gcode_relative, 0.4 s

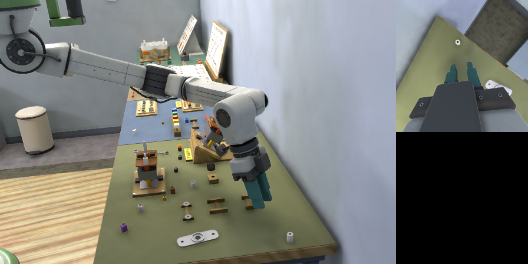R 893 -265 93, 24 -24 -94, -70 -72 0, 26. Base. Camera 688 -992 608, 8 91 -40, 99 -11 -6

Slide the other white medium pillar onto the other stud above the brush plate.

G91 G1 X44.8 Y-38.9 Z-32.9 A-1.9 B-2.1 C2.3 S26.1
